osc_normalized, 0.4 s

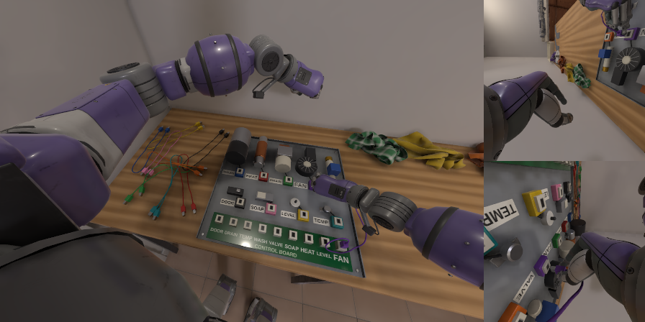R 492 -68 906, 76 21 -61, -27 96 0, 3, tips 15 33 124, 16 57 126, 7 45 63, -10 43 56. L 635 82 1121, 76 0 -65, 0 100 0, 12, tips 15 -27 124, 15 -66 125, 7 -44 75, -10 -41 66. Base. Head 28 52. Camera 96 35 1406, 54 29 -79, 47 -88 0

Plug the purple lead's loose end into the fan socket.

[0.003, 0.001, -0.008, -0.002, -0.001, 0.015, 1.00, 0.000, -0.013, 0.006, -0.003, 0.009, 0.006, 0.000, -0.004, 0.017, 0.000, -0.009, 0.017, 0.000, 0.000, 0.000, 0.000, 0.000, 0.000, 0.75, 0.000, 0.000, 0.000, 0.000, 0.000, 0.000, 0.000, 0.000, 0.000, 0.000, 0.000, 0.000, 0.000, 0.000, 0.000, 0.000, 0.000]
